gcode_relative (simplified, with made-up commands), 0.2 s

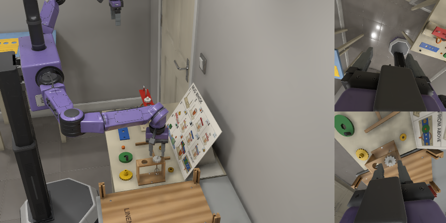R 449 -560 157, 0 0 -100, 93 -37 0, 41. L 499 309 433, 0 0 -100, 0 -100 0, 94. Base. Camera 35 -1701 1227, 30 76 -57, 93 -35 3

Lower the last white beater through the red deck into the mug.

T1 G91 G1 X0.3 Y0.0 Z-8.6
